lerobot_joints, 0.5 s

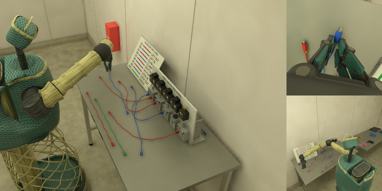R joints 111 -19 62 71 -58 -66 -9, 657 408 55, 1 0 -100, 100 -5 1, 13. Torso joints 609. Base. Camera 180 -1623 1368, 29 73 -61, 93 -37 0
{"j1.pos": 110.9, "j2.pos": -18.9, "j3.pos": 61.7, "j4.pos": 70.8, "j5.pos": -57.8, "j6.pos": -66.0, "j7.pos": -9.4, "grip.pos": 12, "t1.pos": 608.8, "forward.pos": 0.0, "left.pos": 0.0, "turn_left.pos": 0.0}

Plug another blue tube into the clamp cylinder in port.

{"j1.pos": 118.6, "j2.pos": -4.6, "j3.pos": 60.1, "j4.pos": 87.7, "j5.pos": -57.0, "j6.pos": -61.8, "j7.pos": 2.0, "grip.pos": 0, "t1.pos": 608.0, "forward.pos": 0.0, "left.pos": 0.0, "turn_left.pos": 0.0}
